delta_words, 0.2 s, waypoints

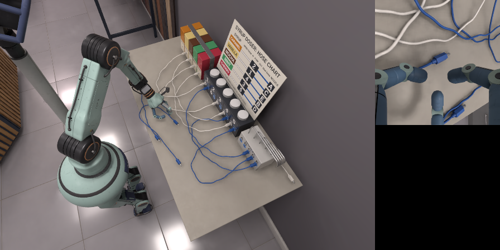R -117 1032 655, 56 76 -34, -13 -32 -94, 32, tips 0 -24 133, 20 12 132, -21 12 133. Base. Camera 1086, 0 87 49, 100 1 0

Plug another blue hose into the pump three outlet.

R right 4 away 6 cw 8 open 1t500500500i500500500m500500500 B500500500
